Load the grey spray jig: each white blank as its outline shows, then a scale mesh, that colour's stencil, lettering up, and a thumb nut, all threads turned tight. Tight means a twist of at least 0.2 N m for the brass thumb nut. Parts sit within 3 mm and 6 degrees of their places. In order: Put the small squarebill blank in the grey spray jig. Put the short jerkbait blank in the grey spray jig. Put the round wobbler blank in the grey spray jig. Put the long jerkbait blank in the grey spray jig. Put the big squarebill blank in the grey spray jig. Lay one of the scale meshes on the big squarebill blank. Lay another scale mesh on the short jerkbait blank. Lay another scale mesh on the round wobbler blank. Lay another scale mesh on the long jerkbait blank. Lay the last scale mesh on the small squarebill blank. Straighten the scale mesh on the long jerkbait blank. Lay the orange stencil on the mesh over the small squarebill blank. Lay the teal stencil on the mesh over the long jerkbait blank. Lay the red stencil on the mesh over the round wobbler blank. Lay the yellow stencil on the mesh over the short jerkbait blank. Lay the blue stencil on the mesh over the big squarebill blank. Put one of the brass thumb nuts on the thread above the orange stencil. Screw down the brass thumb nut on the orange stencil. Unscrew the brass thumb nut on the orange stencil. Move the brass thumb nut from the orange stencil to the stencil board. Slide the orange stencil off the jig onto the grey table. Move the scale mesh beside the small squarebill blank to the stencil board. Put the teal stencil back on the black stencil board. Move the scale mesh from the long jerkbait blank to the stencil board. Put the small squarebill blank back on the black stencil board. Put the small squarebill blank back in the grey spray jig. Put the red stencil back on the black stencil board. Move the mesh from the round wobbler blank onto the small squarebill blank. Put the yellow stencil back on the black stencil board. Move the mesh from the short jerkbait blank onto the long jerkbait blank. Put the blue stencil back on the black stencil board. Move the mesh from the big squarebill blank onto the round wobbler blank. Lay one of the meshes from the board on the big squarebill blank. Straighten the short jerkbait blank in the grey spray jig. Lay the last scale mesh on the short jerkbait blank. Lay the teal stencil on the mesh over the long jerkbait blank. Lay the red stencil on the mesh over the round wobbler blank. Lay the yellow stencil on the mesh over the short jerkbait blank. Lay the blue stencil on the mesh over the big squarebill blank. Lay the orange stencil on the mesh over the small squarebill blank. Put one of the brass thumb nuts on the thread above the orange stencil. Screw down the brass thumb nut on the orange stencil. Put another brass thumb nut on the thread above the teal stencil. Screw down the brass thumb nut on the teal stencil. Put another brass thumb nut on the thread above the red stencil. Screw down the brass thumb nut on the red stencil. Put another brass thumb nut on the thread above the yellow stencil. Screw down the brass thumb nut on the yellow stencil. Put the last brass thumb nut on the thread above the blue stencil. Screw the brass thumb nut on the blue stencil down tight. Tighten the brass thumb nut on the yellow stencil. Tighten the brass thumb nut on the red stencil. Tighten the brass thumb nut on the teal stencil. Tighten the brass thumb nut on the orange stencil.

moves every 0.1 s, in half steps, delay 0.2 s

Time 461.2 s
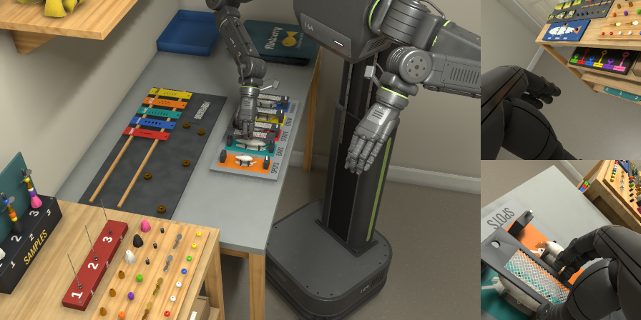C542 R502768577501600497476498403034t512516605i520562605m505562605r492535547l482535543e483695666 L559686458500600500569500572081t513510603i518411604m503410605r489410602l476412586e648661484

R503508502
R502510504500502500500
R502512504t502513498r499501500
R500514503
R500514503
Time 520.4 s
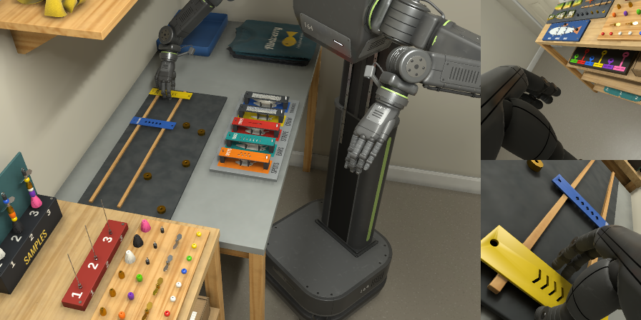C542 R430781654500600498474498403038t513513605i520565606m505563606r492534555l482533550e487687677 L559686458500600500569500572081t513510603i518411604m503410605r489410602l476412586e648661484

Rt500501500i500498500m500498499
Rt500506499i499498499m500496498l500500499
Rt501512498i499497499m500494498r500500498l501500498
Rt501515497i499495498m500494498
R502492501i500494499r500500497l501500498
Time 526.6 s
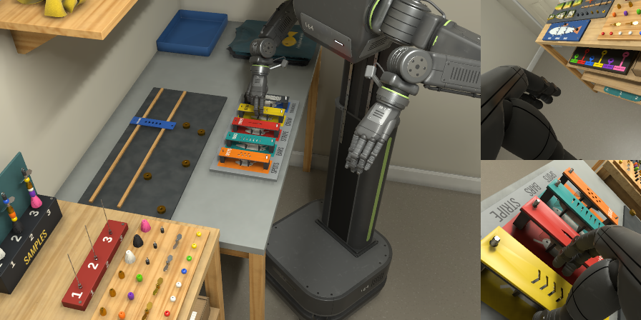C542 R512773616502600498476499403049t513508605i520570605m505569606r492535550l482533546e556692687 L559686458500600500569500572081t513510603i518411604m503410605r489410602l476412586e648661484

R489464502r500500502l500500501
R470454500
R435456497r500500502l500500501e461510509
R396468496499500502500l501500503
R365482495r500500501
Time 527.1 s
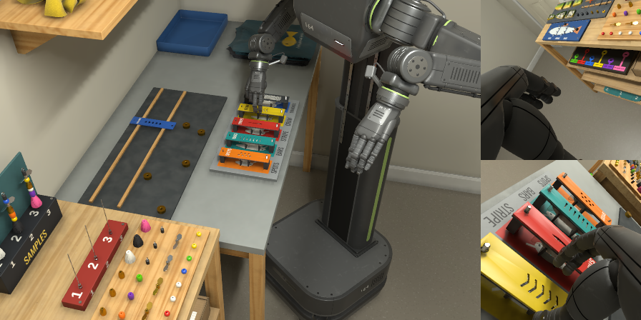C542 R509766615502600498476499403049t513509605i520570605m505570606r492534554l482533548e554691689 L560686458500600500569500572081t513510603i518411604m503410605r489410602l476412586e648661484

R348490495
R338494495
R338496495500502503500e373534476
R338498495e379530468
R340498494e384526459
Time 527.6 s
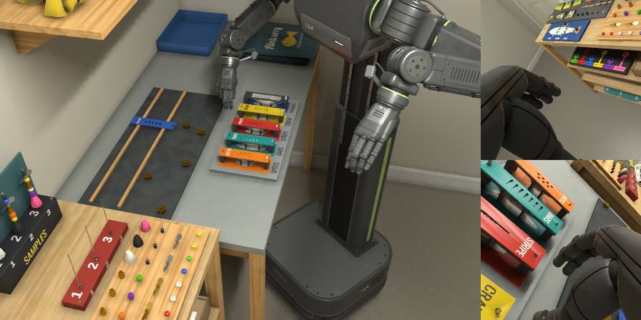C542 R480763614502600498476498403049t513509605i520570605m505570606r492534555l482533550e528698688 L559686458500600500569500572081t513510603i518411604m503410605r489410602l476412586e648661484

R340498494e385520450
R340498494e389520441
R340502494500502503500
R342508496
R360520494
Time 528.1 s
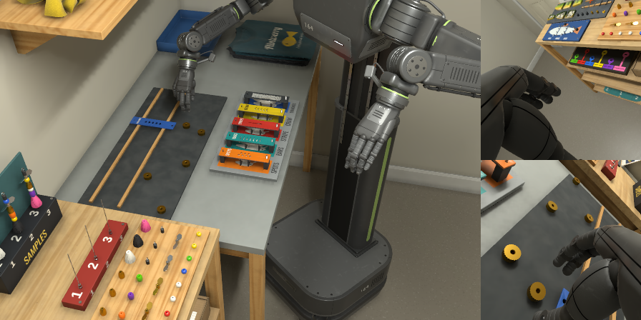C542 R445763612501600498475499403049t513509605i520570605m505570606r492534555l482533550e504704676 L559686458500600500569500572081t513510603i518411604m503410605r489410602l476412586e648661484

R389538496499500504500
R429548495
R465550497
R490538497
hold
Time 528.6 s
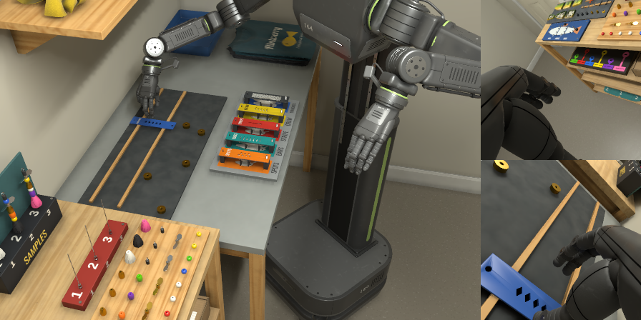C542 R419770611500600497474497403049t513509605i520570605m505570606r492534555l482533550e489708659 L559686458500600500569500572081t513510603i518411604m503410605r489410602l476412586e648661484

hold
hold
hold
hold
hold
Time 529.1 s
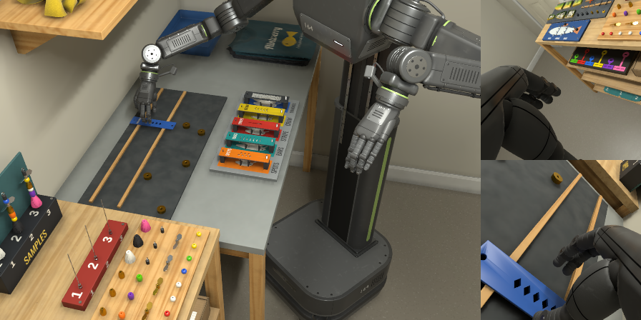C542 R418773611499600498475498403049t513509605i520570605m505570606r492534555l482533550e489709657 L559686458500600500569500572081t513510603i518411604m503410605r489410602l476412586e648661484

hold
R504500501
R506498502
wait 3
R499510502
R497520500501500498500
